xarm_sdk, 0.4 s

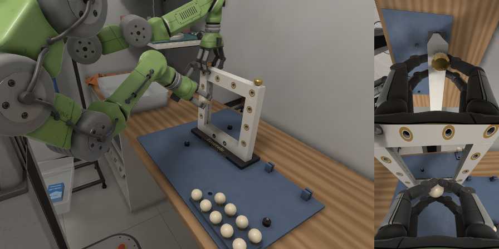R 500 -14 1046, 79 3 -62, 4 -100 0, 0, tips 22 -4 142, 18 9 145, -18 4 143, -18 -7 143. L 622 120 1109, 2 0 -100, 100 5 2, 26, tips 19 22 145, 18 -20 144, -18 -20 144, -18 22 145. Base. Camera 40 -646 1391, 46 74 -50, 86 -52 2
right.set_servo_cartesian([500.2, -13.7, 1045.7, 179.8, -52.0, 2.4])
right.set_gripper_position(0)
right.move_thumb(21.5, -3.9, 141.7)
right.move_index(18.4, 9.4, 144.9)
right.move_middle(-18.4, 3.6, 142.5)
right.move_ring(-18.4, -7.1, 143.2)
left.set_servo_cartesian([622.3, 119.7, 1109.0, 179.0, -0.1, 93.1])
left.set_gripper_position(178)
left.move_thumb(18.8, 21.9, 144.8)
left.move_index(18.4, -20.5, 144.0)
left.move_middle(-18.4, -20.3, 143.7)
left.move_ring(-18.4, 22.2, 144.6)
base.move(0.0, 0.0, 0.0)

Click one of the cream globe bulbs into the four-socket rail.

right.set_servo_cartesian([543.1, 47.0, 1091.2, 179.9, -72.7, 3.6])
right.move_thumb(17.6, 19.2, 125.7)
right.move_index(18.4, -33.6, 110.8)
right.move_middle(-18.4, -32.4, 113.5)
right.move_ring(-18.4, 31.9, 112.2)
left.set_servo_cartesian([620.7, 120.7, 1093.6, 180.1, -0.2, 93.2])
left.set_gripper_position(80)
left.move_thumb(18.6, -16.6, 121.5)
left.move_index(18.4, 28.5, 108.8)
left.move_middle(-18.4, 27.4, 110.4)
left.move_ring(-18.4, -28.2, 109.2)
base.move(0.0, 0.1, 0.0)
